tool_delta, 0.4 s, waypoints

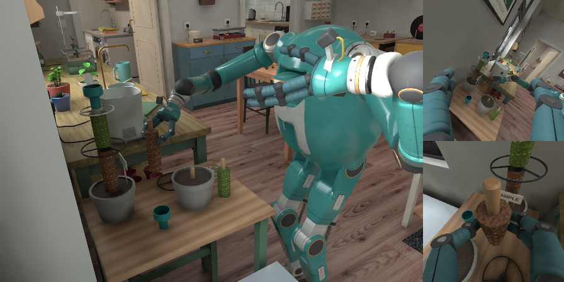R -218 430 994, -45 57 -68, -84 -1 55, 40, tips 0 -28 145, 12 29 146, -12 29 146. L 106 130 597, -79 7 61, 53 -44 73, 126, tips 0 75 145, 12 -74 147, -12 -74 147. Base. Camera 665, -2 41 91, 100 4 0

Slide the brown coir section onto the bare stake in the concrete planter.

R523416448530499479485t500528489i500477493m500477493 L500500500 B500500500
